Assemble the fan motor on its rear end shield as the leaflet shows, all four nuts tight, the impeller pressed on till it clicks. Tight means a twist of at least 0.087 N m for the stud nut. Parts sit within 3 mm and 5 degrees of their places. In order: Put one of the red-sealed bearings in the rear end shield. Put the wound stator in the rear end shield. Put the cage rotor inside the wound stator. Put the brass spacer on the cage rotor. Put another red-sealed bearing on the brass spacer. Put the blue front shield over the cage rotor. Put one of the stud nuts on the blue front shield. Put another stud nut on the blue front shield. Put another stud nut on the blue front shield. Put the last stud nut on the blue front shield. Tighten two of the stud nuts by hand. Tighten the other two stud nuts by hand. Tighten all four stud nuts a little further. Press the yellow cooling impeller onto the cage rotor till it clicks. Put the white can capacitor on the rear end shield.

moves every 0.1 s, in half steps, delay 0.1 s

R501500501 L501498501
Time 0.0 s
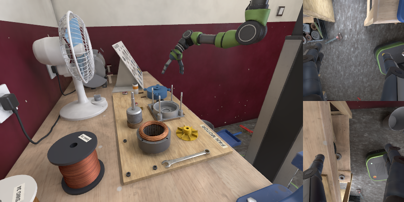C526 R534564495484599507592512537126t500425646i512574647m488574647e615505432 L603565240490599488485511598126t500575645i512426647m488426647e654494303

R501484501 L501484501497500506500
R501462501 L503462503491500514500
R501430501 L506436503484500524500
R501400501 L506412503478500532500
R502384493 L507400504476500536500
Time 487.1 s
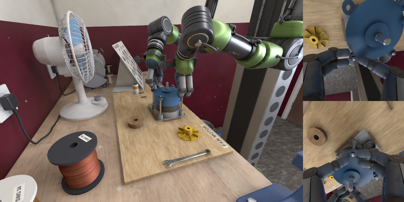C526 R501553387498600495535506594015t500484630i512515631m488515631e568517465 L525553372499599510489490599014t500516629i512485630m488485631e607520375

R512476519500476500500 L497462494499476499500
R518482527500464500500 L493466487499466499500
R522490532500456500500 L489478480499458499500
R522492532500454500500 L488488476499454499500
R522494532500452500500 L485494473499452499500
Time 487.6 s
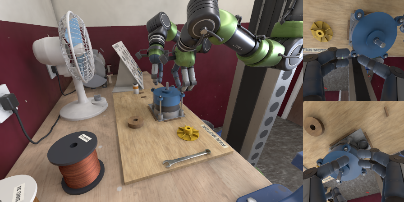C526 R504549391499600494513506599016t500483630i512516631m488516631e569518467 L524547369498600509467491594015t500517629i512484630m488484630e608520375

R523494528500452500500 L482496470497452500500
R525496523501452499500 L480498473497454500500
R526496519501452499500 L478498474497454500500
R528496515501452499500 L476498481497454500500
R529494511500452500500 L476498487499454501500
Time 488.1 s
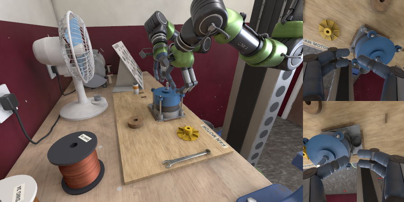C526 R509548396501600495477505597016t500483630i512516631m488516631e568518469 L519547363496600507437492577015t500517629i512484630m488484630e609520375

R531494504500454500500 L478500494499454501500
R533494499500454500500 L476500498497454500500
R534494495501452499500 L476498504499452499500
R534494492501452499500 L474498508499452499500
R534494490501452499500 L473498509497454500500
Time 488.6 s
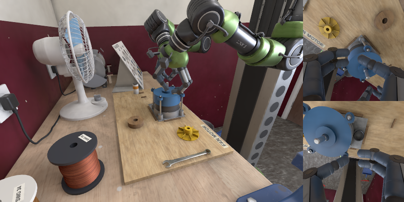C526 R515547397502600496445505583016t500483630i512516631m488516631e568518468 L513547362495600504414494550015t500517629i512484630m488484630e609521376

R534496490500454500500 L473498512497454500500
R529504492500462500500 L473498512497454500500
R521514494500474500500 L474500513497454500500
R511514497501486499500 L480506511499462501500
L486516508499474501500
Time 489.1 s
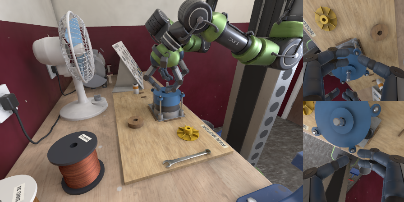C526 R521548394503600497424505564016t500483630i512516631m488516631e567517465 L507547364495600501402495518015t500517629i512484630m488484630e607520377

L494516506
hold
L501502501
hold
L501498501500500500500
hold
